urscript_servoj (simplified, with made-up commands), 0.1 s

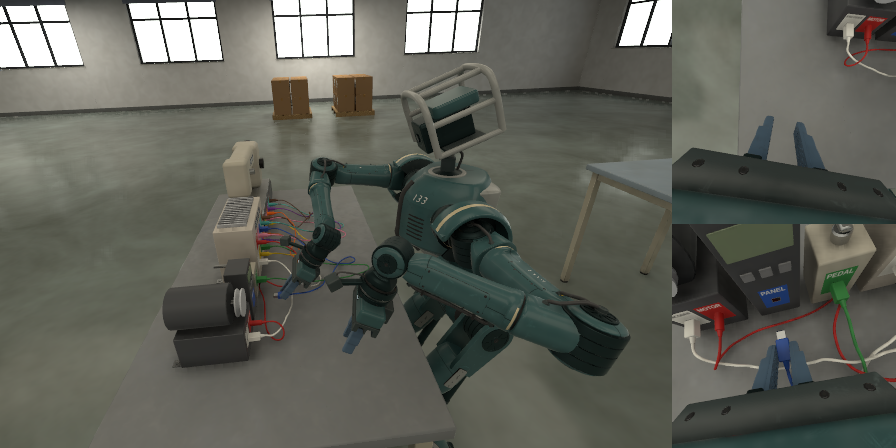R joints 99 2 -107 95 -120 77 102, 499 67 62, 61 0 -80, -1 -100 0, 17. L joints 75 97 -58 131 -86 82 25, 357 370 158, 37 -7 -93, -18 -98 0, 29. Torso joints 343. Base. Camera 424 882 672, -8 -89 -45, -99 11 -3
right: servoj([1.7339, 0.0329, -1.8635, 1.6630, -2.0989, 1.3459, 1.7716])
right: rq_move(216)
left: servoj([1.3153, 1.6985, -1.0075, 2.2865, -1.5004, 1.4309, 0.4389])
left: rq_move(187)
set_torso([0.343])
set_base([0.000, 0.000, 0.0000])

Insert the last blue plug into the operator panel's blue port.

right: servoj([1.7039, 0.0230, -1.8744, 1.5559, -2.1125, 1.2871, 1.6984])
right: rq_move(255)
set_base([0.000, 0.000, -0.0001])
